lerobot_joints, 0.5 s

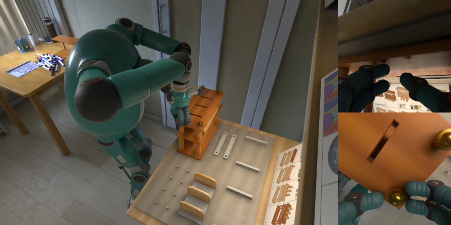R joints 119 92 -101 134 -71 77 -44, 314 -266 190, 1 1 -100, 25 -97 -1, 24, tips 0 -21 129, 12 20 131, -12 19 131. L joints 74 21 -84 114 -164 61 160, 359 -185 43, 46 -64 -61, 81 59 -1, 12, tips 0 15 145, 12 -14 146, -12 -14 147. Torso joints 483. Base. Camera 323 -867 753, -6 75 -66, 100 4 -5
{"right_j1.pos": 118.5, "right_j2.pos": 92.5, "right_j3.pos": -100.8, "right_j4.pos": 134.2, "right_j5.pos": -71.2, "right_j6.pos": 77.4, "right_j7.pos": -43.8, "right_grip.pos": 19, "right_thumb_x.pos": 0.0, "right_thumb_y.pos": -21.0, "right_thumb_z.pos": 129.0, "right_index_x.pos": 11.5, "right_index_y.pos": 19.8, "right_index_z.pos": 130.6, "right_middle_x.pos": -11.5, "right_middle_y.pos": 19.4, "right_middle_z.pos": 131.2, "left_j1.pos": 74.2, "left_j2.pos": 20.6, "left_j3.pos": -84.1, "left_j4.pos": 114.4, "left_j5.pos": -163.6, "left_j6.pos": 61.2, "left_j7.pos": 159.9, "left_grip.pos": 10, "left_thumb_x.pos": 0.0, "left_thumb_y.pos": 15.1, "left_thumb_z.pos": 145.3, "left_index_x.pos": 11.5, "left_index_y.pos": -14.2, "left_index_z.pos": 146.4, "left_middle_x.pos": -11.5, "left_middle_y.pos": -13.9, "left_middle_z.pos": 146.8, "t1.pos": 483.2, "forward.pos": 0.0, "left.pos": 0.0, "turn_left.pos": 0.0}

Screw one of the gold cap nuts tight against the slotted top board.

{"right_j1.pos": 114.7, "right_j2.pos": 93.3, "right_j3.pos": -96.5, "right_j4.pos": 134.3, "right_j5.pos": -71.6, "right_j6.pos": 78.4, "right_j7.pos": -107.9, "right_grip.pos": 19, "right_thumb_x.pos": 0.0, "right_thumb_y.pos": -20.2, "right_thumb_z.pos": 129.1, "right_index_x.pos": 11.5, "right_index_y.pos": 20.4, "right_index_z.pos": 130.5, "right_middle_x.pos": -11.5, "right_middle_y.pos": 19.5, "right_middle_z.pos": 131.1, "left_j1.pos": 74.1, "left_j2.pos": 20.3, "left_j3.pos": -84.4, "left_j4.pos": 114.0, "left_j5.pos": -163.6, "left_j6.pos": 61.1, "left_j7.pos": 159.8, "left_grip.pos": 12, "left_thumb_x.pos": 0.0, "left_thumb_y.pos": 15.0, "left_thumb_z.pos": 145.1, "left_index_x.pos": 11.5, "left_index_y.pos": -18.6, "left_index_z.pos": 148.8, "left_middle_x.pos": -11.5, "left_middle_y.pos": -14.2, "left_middle_z.pos": 146.9, "t1.pos": 483.0, "forward.pos": -0.1, "left.pos": 0.1, "turn_left.pos": 0.0}
